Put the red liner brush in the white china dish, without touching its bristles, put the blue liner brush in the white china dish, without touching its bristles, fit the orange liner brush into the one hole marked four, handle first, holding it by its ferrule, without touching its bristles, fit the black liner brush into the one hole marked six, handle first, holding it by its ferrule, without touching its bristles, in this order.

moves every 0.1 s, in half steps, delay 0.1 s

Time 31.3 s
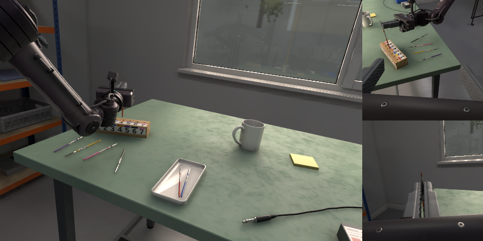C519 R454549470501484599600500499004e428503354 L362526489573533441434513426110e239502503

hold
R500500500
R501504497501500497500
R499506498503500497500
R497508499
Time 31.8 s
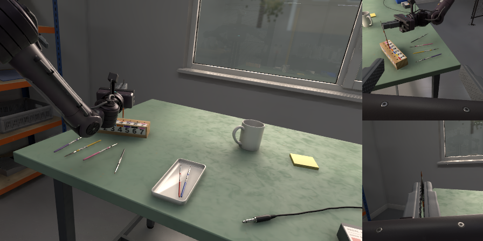C519 R454550470501483599600499499004e428505355 L362526489573533441434513426110e239502503

R497508499
R497508499
R497508499
R497508499
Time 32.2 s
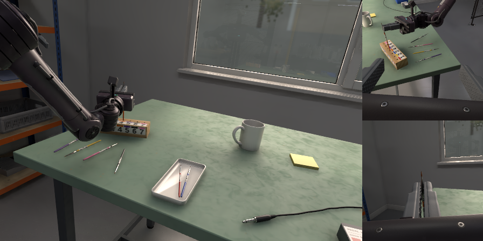C519 R454552470501483599600499499004e427507356 L362526489573533441434513426110e239502503

R498508501
R498504501
hold
hold
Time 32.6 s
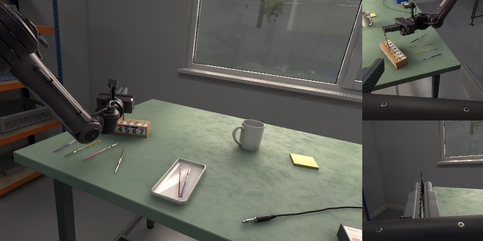C519 R454554470501483599600499499004e427508356 L362526489573533441434513426110e239502503

R497510499
R497524499
R497524499
R497520499
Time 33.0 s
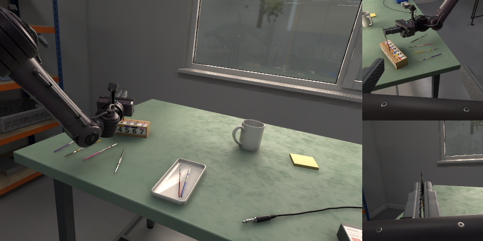C519 R454558470501483599600499499004e425511358 L362526489573533441434513426110e239502503

R497514499
R497510499500500500514
R497506499
hold
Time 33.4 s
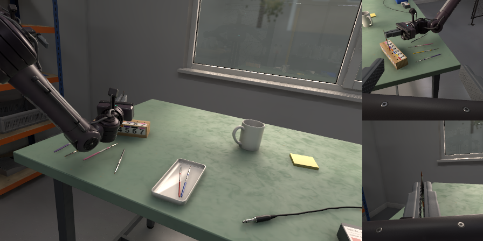C519 R454560470501483599600499499004e424514359 L362526489573533441434513426110e239502503

hold
hold
hold
hold
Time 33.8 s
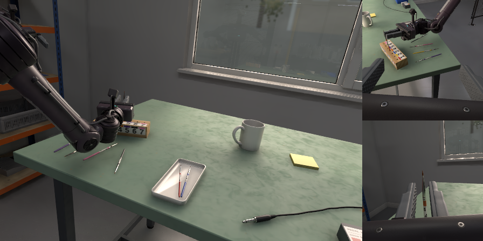C519 R454561470501483599600499499018e424514359 L362526489573533441434513426110e239502503

hold
R498500469497500499500
R499502439494500500500
R504504415483498499500
R508506401470498499503 L497498497
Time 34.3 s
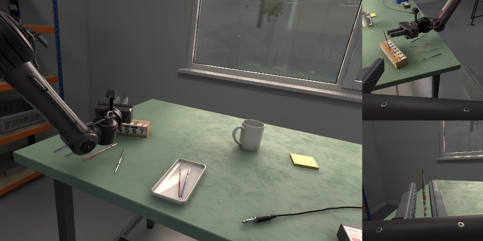C519 R455562458501490599600499499018e426506352 L362526489573533441434513426110e239502503

R512510393464498499500
R514514393462498500500
R514516395462498500500
R514516395462498500500
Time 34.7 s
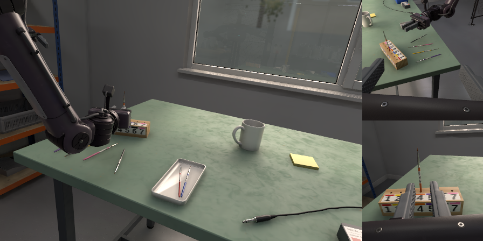C519 R458564437500515599600499501021e430483346 L362526489573533441434513426110e239502503

R516520394462498500500
R517524396462496500500
R517532398462498500500
R517540404462498500500
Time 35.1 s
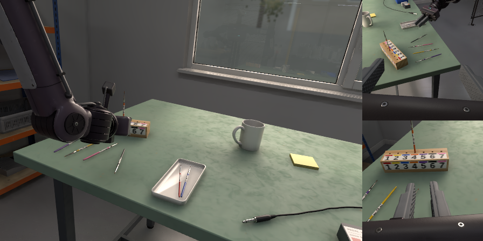C519 R462569414498543590600499503021e432468347 L362526489573533441434513426110e239502503

R513546422466498500500
R510546446475498500500
R504530473485500499500
hold
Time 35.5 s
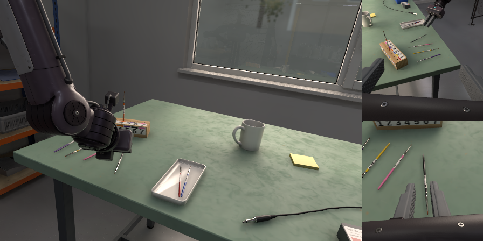C519 R465580399497562578600500504021e432467348 L363526489573533441434513426110e239502503

hold
hold
R499520509
R500542519
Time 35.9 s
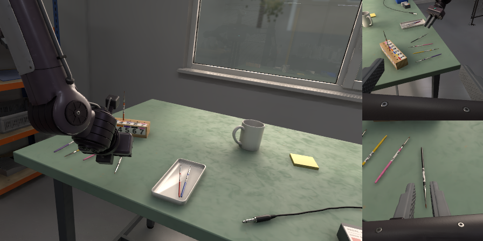C519 R465580399497563578600500503021e432468347 L362526489573533441434513426110e239502503

R499544521
R499536517
R497528511
R496520508
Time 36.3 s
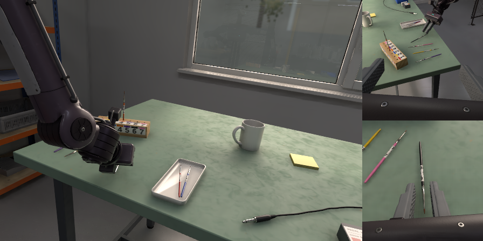C519 R465590404497563578600500504021e431477346 L363526489573533441434513426110e239502503

R497510503
hold
hold
R497498499500500500479
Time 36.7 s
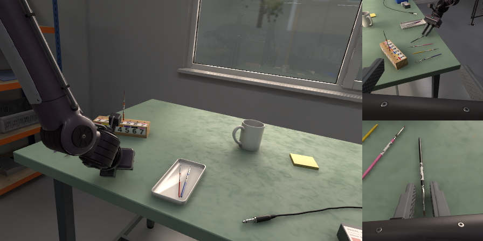C519 R465592405497563578600500504021e431479345 L362526489573533441434513426110e239502503

hold
hold
hold
hold
hold
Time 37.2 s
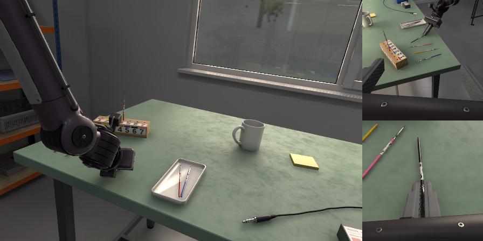C519 R465592404497563578600500503004e431479345 L362526489573533441434513426110e239502503

R497496499
R497480499
R498462501
R498452501
R497454499
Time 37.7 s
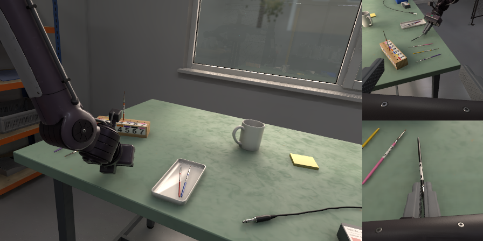C519 R465587405497563578600500503004e432472347 L363526489573533441434513426110e239502503

R497470499
hold
hold
hold
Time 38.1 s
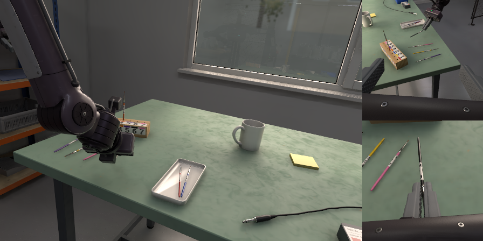C519 R465582404497563578600500504004e432469347 L362526489573533441434513426110e239502503

hold
hold
R498488507499510509500
R498478513498520520500
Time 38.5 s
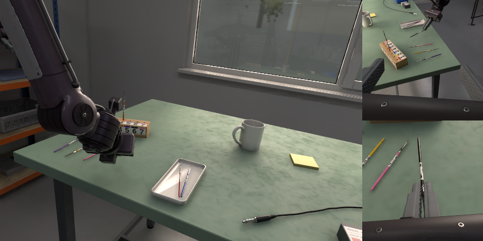C519 R465581405498563578600503500004e432468348 L362526489573533441434513426110e239502503

R497474516497524524500
R497474518496524527500
R498476520496524527500
R500476521497526524500
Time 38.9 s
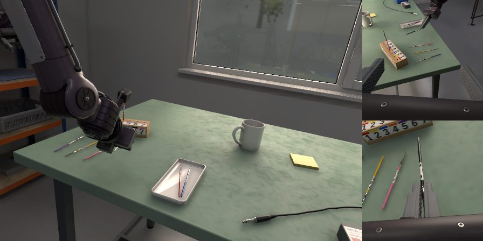C519 R465576410500565576595524479004e432462349 L362526489573533441434513426110e239502503

R499476521497526524500
R499476521498526526500
R499478521498526526500
R499478523498526526500
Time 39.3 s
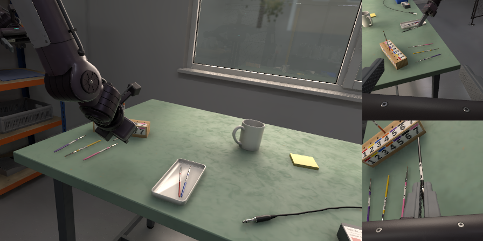C519 R466572414502566575584539463004e431456350 L362526489573533441434513426110e239502503

R497478524496526527500
R497478524495526525500
R499478523497526524500
R497480524498526526500
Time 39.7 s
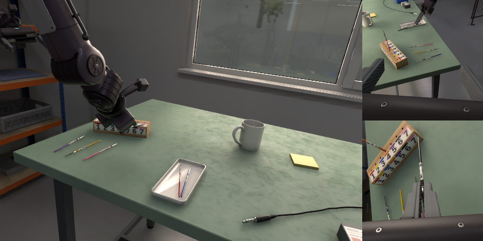C519 R466567420504569573565553446004e430452350 L362526489573533441434513426110e239502503

R497480524498524526500
R497482524498524526500
R500482525496526527500
R498482526495526525500
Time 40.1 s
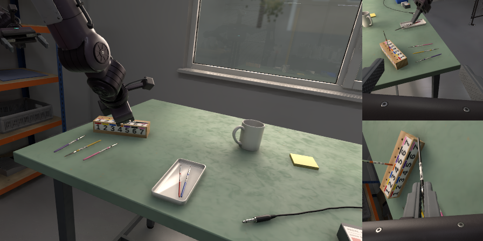C519 R466564425504571571542563435004e429450349 L362526489573533441434513426110e239502503

R498480526497526524500
R498480526498526526500
R498482526498526526500
R498484526496526527500
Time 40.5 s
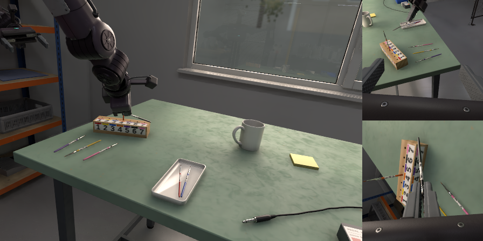C519 R466560431503573568515567428004e429450349 L362526489573533441434513426110e239502503

R498484526496526527500
R498484526497526524500
R498484526497526524500
R498484526498526526500
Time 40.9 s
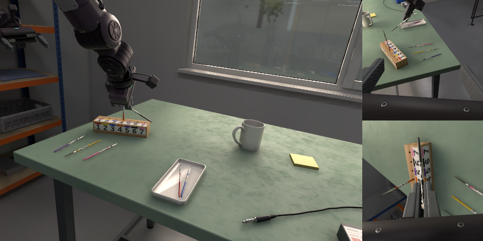C519 R466557437502575566486566426004e429451348 L362526489573533441434513426110e239502503

R498484528498526526500
R498484528495526525500
R498486526495526525500
R498486526498526526500
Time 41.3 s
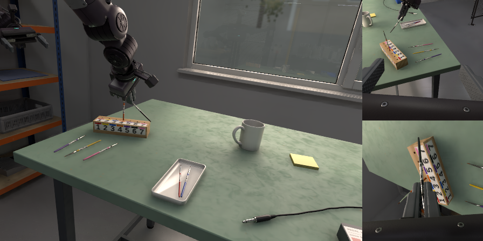C519 R467554444500577564459558430004e430455348 L362526489573533441434513426110e239502503

R498486528498524526500
R498486528498524526500
R496488527498526526500
R498488528497526524500
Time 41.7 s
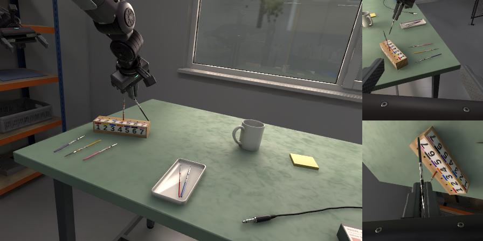C519 R467552451497578563433545441004e432463348 L363526489573533441434513426110e239502503

R498490528495526525500
R497490528496526527500
R496492527498526526500
R496492527497526524500e504570524
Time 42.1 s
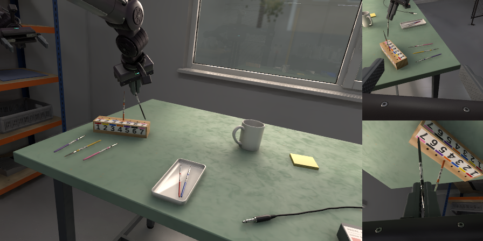C519 R467551457494578562417530454004e433479350 L362526489573533441434513426110e239502503

R497494528497526524500e504566532
R497496530496526527500e504558539
R497500528496526527500
R497502528497524524500
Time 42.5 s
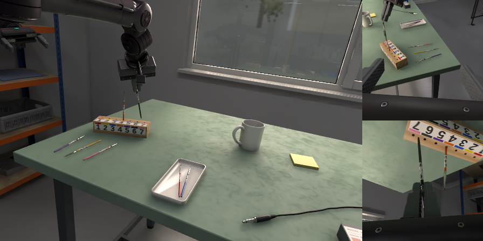C519 R467550463491578562405511471004e434491357 L362526489573533441434513426110e239502503

R497508524499522521500
R497508518497520518500
R498506507499512511500
hold
